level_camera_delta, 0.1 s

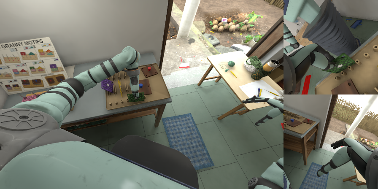R 449 442 175, -43 90 0, 0 0 100, 81, tips 13 -10 103, 18 89 104, 3 90 105. L -52 515 317, 0 100 0, -23 0 97, 2, tips 12 -30 105, 18 -43 106, 3 -46 105. Base. Head 20 54. Camera 617, -3 85 52, 100 3 0

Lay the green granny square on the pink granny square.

R500500500t500500500i500500500 L499476500502501499498t502490497i500503498m500502499
